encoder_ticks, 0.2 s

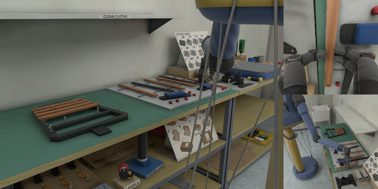R joints 4 20 77 78 10 -97 -149, 216 -979 786, 2 -1 -100, 48 88 0, 18, tips 0 -23 159, 15 18 160, -15 18 160. Torso joints 925. Base. Camera 82 763 1199, 30 -91 -28, -95 -32 0
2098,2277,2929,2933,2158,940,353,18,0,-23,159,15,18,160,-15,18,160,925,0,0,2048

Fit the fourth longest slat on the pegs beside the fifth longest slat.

2096,2277,2926,2956,2156,918,359,4,0,-18,157,15,14,159,-15,14,159,925,0,0,2048
